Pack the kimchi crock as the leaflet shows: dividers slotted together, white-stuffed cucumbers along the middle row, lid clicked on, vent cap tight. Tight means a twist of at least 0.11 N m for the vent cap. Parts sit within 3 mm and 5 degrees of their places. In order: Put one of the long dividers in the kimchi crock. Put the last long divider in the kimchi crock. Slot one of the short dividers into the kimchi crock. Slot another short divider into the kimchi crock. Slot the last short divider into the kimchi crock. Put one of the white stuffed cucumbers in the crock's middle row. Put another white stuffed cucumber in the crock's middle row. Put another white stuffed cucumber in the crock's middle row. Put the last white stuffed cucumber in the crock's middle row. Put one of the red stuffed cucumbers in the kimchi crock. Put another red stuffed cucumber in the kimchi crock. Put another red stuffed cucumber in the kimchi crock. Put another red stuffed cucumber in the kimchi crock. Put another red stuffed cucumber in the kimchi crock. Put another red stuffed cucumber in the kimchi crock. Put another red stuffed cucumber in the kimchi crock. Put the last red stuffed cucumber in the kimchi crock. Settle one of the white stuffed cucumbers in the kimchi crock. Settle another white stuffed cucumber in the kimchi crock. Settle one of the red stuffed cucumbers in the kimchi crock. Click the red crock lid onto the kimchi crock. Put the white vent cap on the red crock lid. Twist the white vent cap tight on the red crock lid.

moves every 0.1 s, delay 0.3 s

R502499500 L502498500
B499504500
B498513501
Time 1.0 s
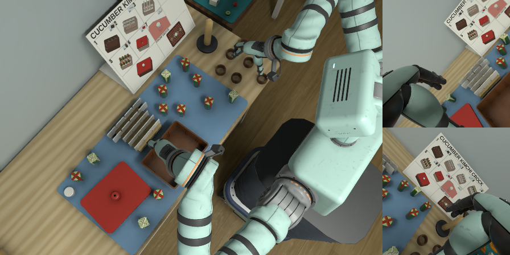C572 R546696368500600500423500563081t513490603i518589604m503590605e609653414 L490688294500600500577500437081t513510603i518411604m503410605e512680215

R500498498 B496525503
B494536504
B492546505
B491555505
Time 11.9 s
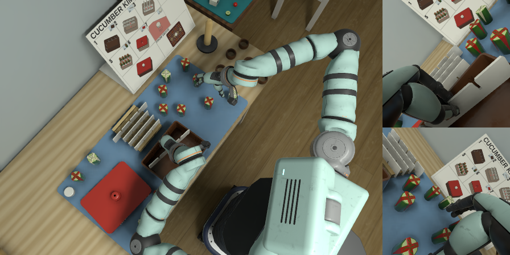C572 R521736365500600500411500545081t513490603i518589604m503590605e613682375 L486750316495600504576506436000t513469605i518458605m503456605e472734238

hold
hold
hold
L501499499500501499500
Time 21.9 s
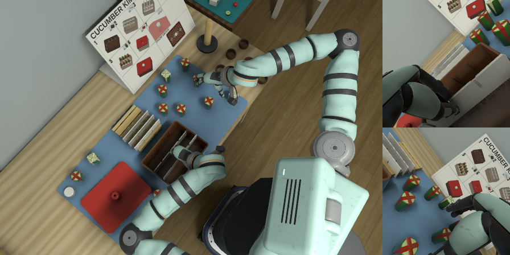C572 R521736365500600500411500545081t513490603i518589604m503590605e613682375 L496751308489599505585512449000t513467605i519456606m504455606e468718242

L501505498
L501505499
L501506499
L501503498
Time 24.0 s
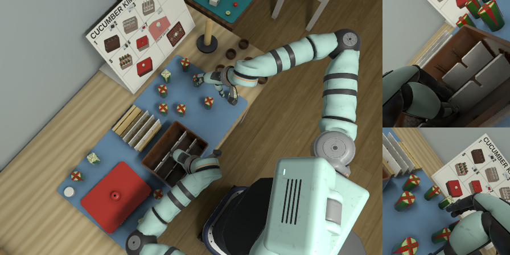C572 R521736365500600500411500545081t513490603i518589604m503590605e613682375 L496764309493600504585508448000t513467605i519456606m504455606e470730238

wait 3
Lt501493498i499504499m500503499
Lt500498500i500501500m500501500
L501499498t500501500i500499500m500499500
Lt500501500i500498500m500499500
Lt500502500i500495501m500498500
Lt500503500i500496500m500497500
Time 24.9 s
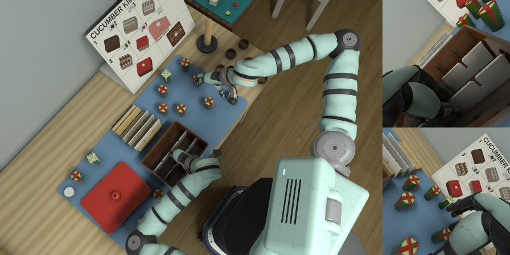C572 R521736365500600500411500545081t513490603i518589604m503590605e613682375 L495763309493600504585508448000t513467605i518456606m504454606e470730238

Lt500506499i500490500m500494499
Lt500506499i500492499
Lt500504499i500493499
Li500497499
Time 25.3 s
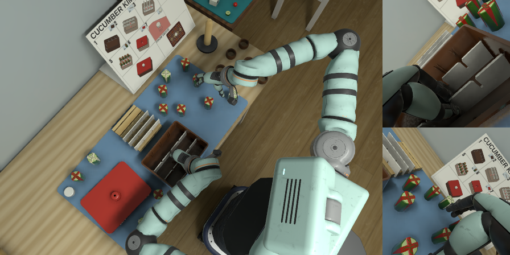C572 R521736365500600500411500545081t513490603i518589604m503590605e613682375 L496764308494600504585508448004t513470606i518455606m504452606e470730238

hold
hold
hold
hold
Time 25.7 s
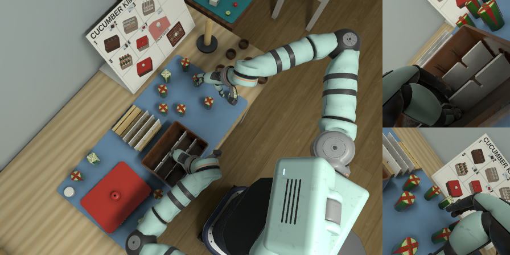C572 R521736365500600500411500545081t513490603i518589604m503590605e613682375 L496764308493600504585508448015t513474604i518447605m504447605e470730238

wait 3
L500495499
L500489499
L501478499
L497470501
L483470511499501499500
L468475523498502498500
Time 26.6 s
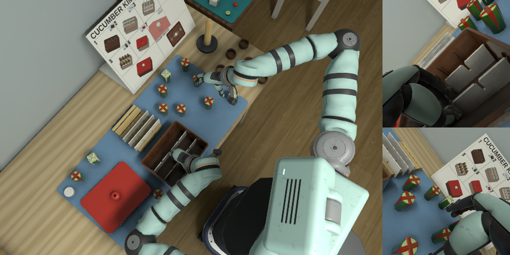C572 R521736365500600500411500545081t513490603i518589604m503590605e613682375 L495761309494600504585508448015t513474604i518447605m504447605e470728238

L457487531499503498500
L450497536499503498500
L448501537499503498500
L449501537500504499500
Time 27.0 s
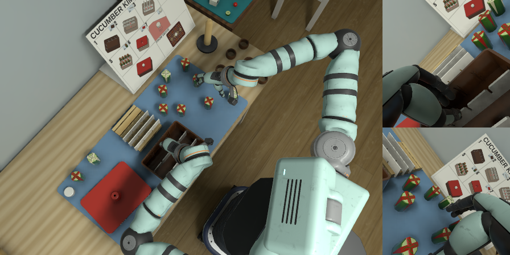C572 R521736365500600500411500545081t513490603i518589604m503590605e613682375 L486750316496600502584505446015t513474604i518447605m504447605e468721240

L450502537501503499500
L455506533501502499500
L471514520t500499500
L486519508
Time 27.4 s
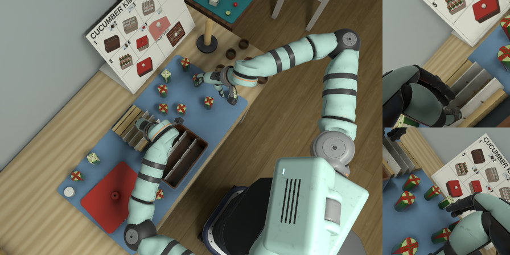C572 R521736365500600500411500545081t513490603i518589604m503590605e613682375 L463751333500600499581500442015t513475604i518447605m504447605e470721245

L495513501
L499504498501501501500
hold
hold
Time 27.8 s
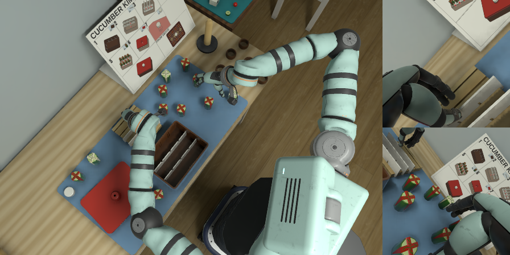C572 R521736365500600500411500545081t513490603i518589604m503590605e613682375 L452757341501600499581499441014t513474604i518447605m504447605e475719252

L501509499t500497500i500504500m500503500
L501518499t500495500i500505500m500504500
L501515499i500505500m500504500
L501508499t500496500i500506500m500505500
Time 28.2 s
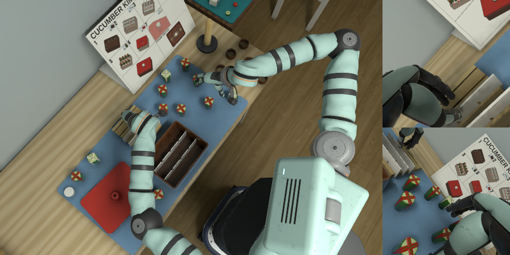C572 R521736365500600500411500545081t513490603i518589604m503590605e613682375 L452758341500600500580500440014t513474604i518447605m504447605e475720251

L501502498t500496500i500506500m500505500
Lt500496500i500506500
Lt500495500m500505500
L500497499t500497499i499504499m500500499
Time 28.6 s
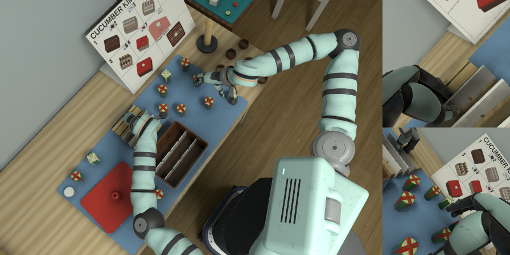C572 R521736365500600500411500545081t513490603i518589604m503590605e613682375 L452764341500600500580500440003t513469604i518453606m504452605e476723252

L500490499t501493497i499506497m500501499
L500481498t501491496i499506497
L500471498t501490496i499506497m500503499
L503464498500502500500i499507498
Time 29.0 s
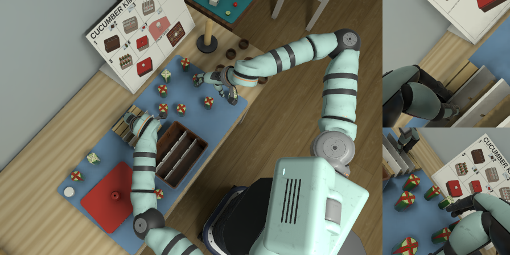C572 R521736365500600500411500545081t513490603i518589604m503590605e613682375 L452764341500600500580500440000t513468605i518456606m504455605e476723251

L511459494500513500500e490484493
L521461489500526500500t501491498e485487483
L536476483500536500500
L547493478500542499500
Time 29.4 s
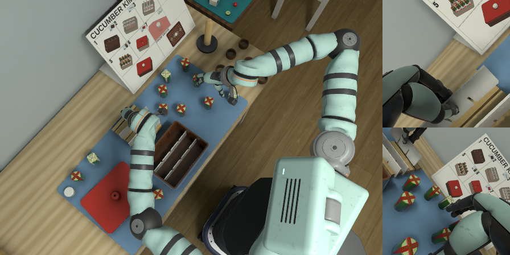C572 R521736365500600500411500545081t513490603i518589604m503590605e613682375 L453751341500600500578500437000t513467604i518456606m504455605e474719252

L552501477499545499500
L553502477499545499500
L553502477500543499500
L552502477500540499500
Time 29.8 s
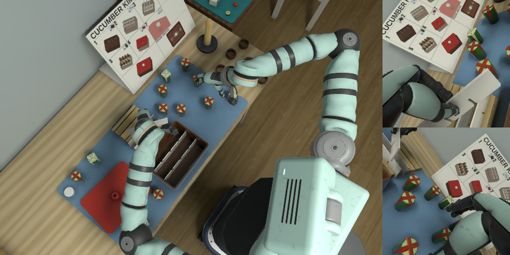C572 R521736365500600500411500545081t513490603i518589604m503590605e613682375 L470743333499600500533501405000t512467605i518457606m504455605e468718241

L542502481499529499500
L530501487499518498500
L516500493499509498500
hold
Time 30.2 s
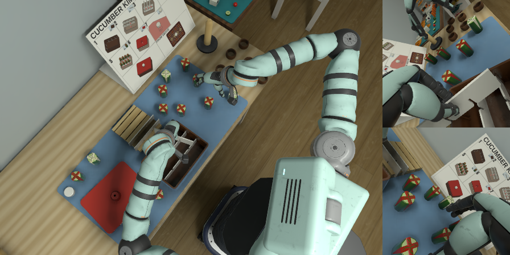C572 R521736365500600500411500545081t513490603i518589604m503590605e613682375 L492744324499600501473501404000t512467605i518457606m504455605e467723235

L501499498
hold
L500500498
L500505498503495498500
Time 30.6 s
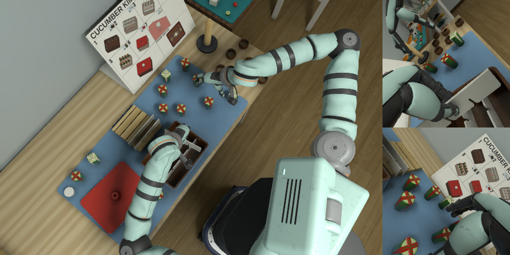C572 R521736365500600500411500545081t513490603i518589604m503590605e613682375 L498745322500600500462500408000t512467605i518457606m504455605e467724235

L501510498505491496500e504522490
L501511498504494497500e505520493
L501509499502500499500
L500505499500512500500
R501499499 L500502499500522500500
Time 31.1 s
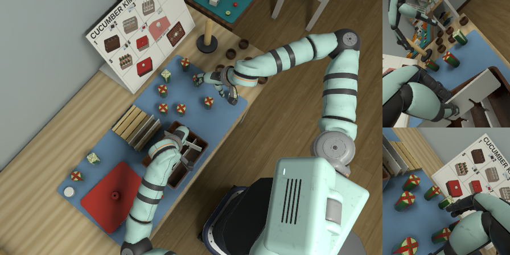C572 R521736365500600500411500545081t513490603i518589604m503590605e613682375 L498747322502600503467503406000t512467605i518457606m504455605e468729233

L501499499501517500500
hold
hold
L500498498
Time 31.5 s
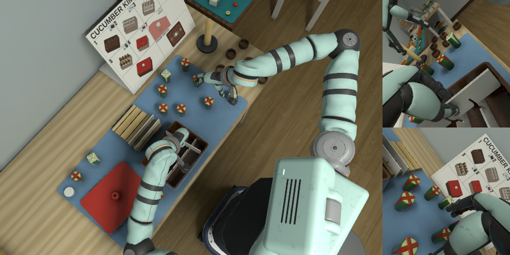C572 R521736365500600500411500545081t513490603i518589604m503590605e613682375 L498751322505600504454506411000t512467605i518457606m504455605e469731233

hold
hold
L500500499
L500501499499500501500
L500503498
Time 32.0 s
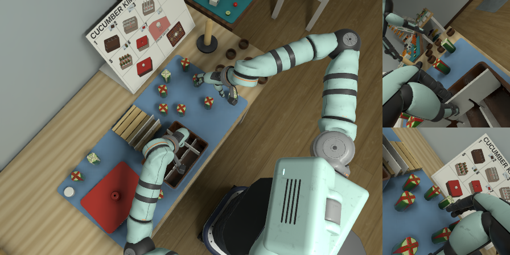C572 R521736365500600500411500545081t513490603i518589604m503590605e613682375 L498751322505600505449507414000t512467605i518457606m504455605e469731233

L501504498
L501505499
L500506499
hold
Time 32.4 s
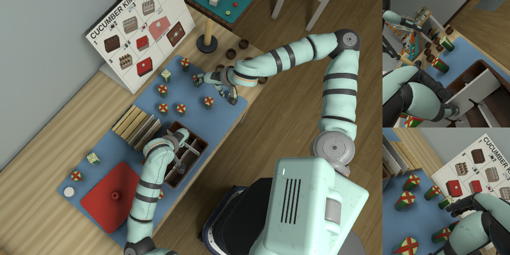C572 R521736365500600500411500545081t513490603i518589604m503590605e613682375 L498752322504600504449505414000t512467605i518457606m504455605e469731233

hold
Lt502490496i500505498
hold
L501500499
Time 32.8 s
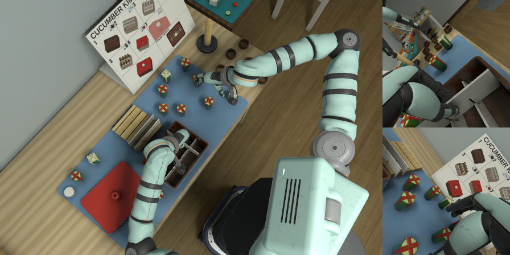C572 R521736365500600500411500545081t513490603i518589604m503590605e613682375 L498754322504600504449505414000t512467605i518457606m504455605e470733233

L501506499
L501512499499499501500
L500515499
L500515499499500501500
